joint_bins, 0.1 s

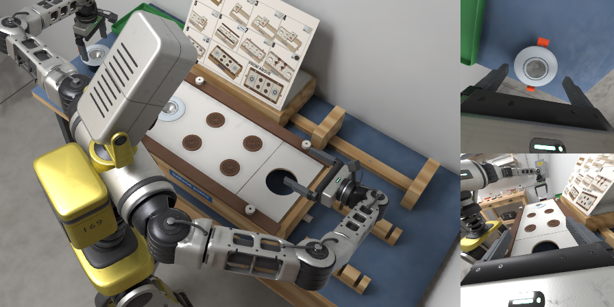R joints 84 46 -106 64 -1 89 -110, 466 -161 1064, -33 94 -11, 94 33 0, 110. L joints 87 105 -99 81 -87 78 -80, 238 650 947, 0 0 -100, -82 -57 0, 110. Torso joints 459. Base. Camera -150 -693 2208, 34 47 -81, 84 -55 3

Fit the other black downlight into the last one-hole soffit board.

128 128 128 128 128 128 128 255 127 127 126 126 129 126 126 255 128 128 128 128
